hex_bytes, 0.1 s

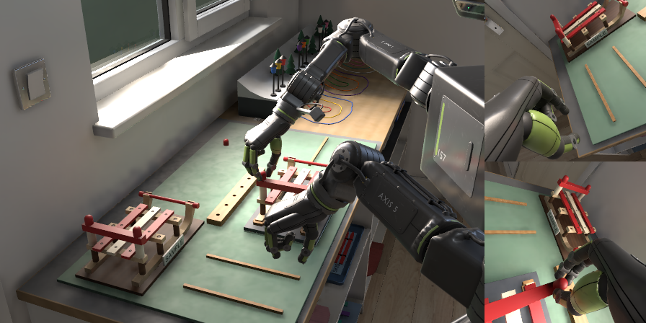R 35 616 1132, -4 100 -3, -92 -4 -38, 10, tips 15 33 124, 24 59 126, 6 57 126, -10 43 56, -22 42 51. L 69 577 765, 0 100 0, 95 0 -30, 17, tips 15 -24 124, 15 -70 126, 6 -44 74, -10 -40 66, -21 -40 59. Base. Camera 763, -1 46 89, 100 2 0

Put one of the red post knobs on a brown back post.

800800800800800800FFF8027BB82080381F80E80481B811800800800800800800800800800800800800D0F800800800800800800800800800800800800800800800800800800
